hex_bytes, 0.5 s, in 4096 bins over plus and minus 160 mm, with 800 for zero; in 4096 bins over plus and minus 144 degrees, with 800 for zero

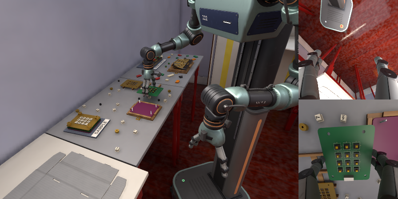R -27 548 1001, 0 100 0, -43 0 -90, 111, tips 0 -66 146, 12 62 147, -12 62 147. L 174 505 418, 0 100 0, 48 0 -88, 126, tips 0 75 145, 12 -74 147, -12 -74 147. Base. Camera 621, -3 53 85, 100 6 0

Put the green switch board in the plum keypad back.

931B328528008008083D68008008008008008008008008007F9808804800800800000800800800800800800800800800800800800
